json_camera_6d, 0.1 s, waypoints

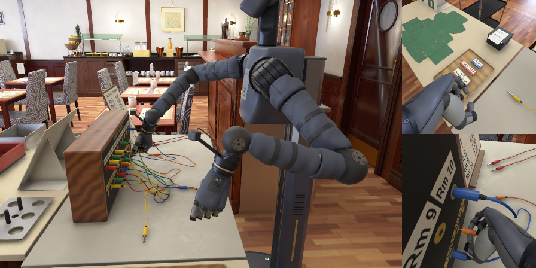R -336 98 1495, -50 85 -17, 3 21 98, 0, tips 14 36 105, 18 58 108, 6 45 62, -10 43 55, -22 42 51. L -12 202 818, -28 63 73, 31 -66 68, 11, tips 18 -29 107, 18 -66 107, 6 -43 74, -10 -41 66, -21 -39 60. Camera 635, 1 -95 -31
{"right": {"position": [-0.336, 0.098, 1.495], "rotation": [-0.864, -0.487, 0.128, 0.026, 0.210, 0.977], "gripper": 0.000, "thumb": [0.014, 0.036, 0.105], "index": [0.018, 0.058, 0.108], "middle": [0.006, 0.045, 0.062], "ring": [-0.010, 0.043, 0.055], "little": [-0.022, 0.042, 0.051]}, "left": {"position": [-0.012, 0.202, 0.818], "rotation": [-0.909, -0.416, 0.013, 0.312, -0.659, 0.684], "gripper": 0.011, "thumb": [0.018, -0.029, 0.107], "index": [0.018, -0.066, 0.107], "middle": [0.006, -0.043, 0.074], "ring": [-0.010, -0.041, 0.066], "little": [-0.021, -0.039, 0.060]}}

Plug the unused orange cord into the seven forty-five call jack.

{"right": {"position": [-0.348, 0.100, 1.498], "rotation": [-0.871, -0.476, 0.116, 0.012, 0.216, 0.976], "gripper": 0.000, "thumb": [0.020, 0.054, 0.095], "index": [0.023, 0.039, 0.096], "middle": [0.006, 0.044, 0.063], "ring": [-0.010, 0.044, 0.055], "little": [-0.021, 0.042, 0.051]}, "left": {"position": [-0.015, 0.203, 0.818], "rotation": [-0.910, -0.414, 0.013, 0.310, -0.661, 0.684], "gripper": 0.010, "thumb": [0.017, -0.030, 0.106], "index": [0.018, -0.065, 0.107], "middle": [0.006, -0.043, 0.074], "ring": [-0.010, -0.041, 0.066], "little": [-0.021, -0.039, 0.060]}}
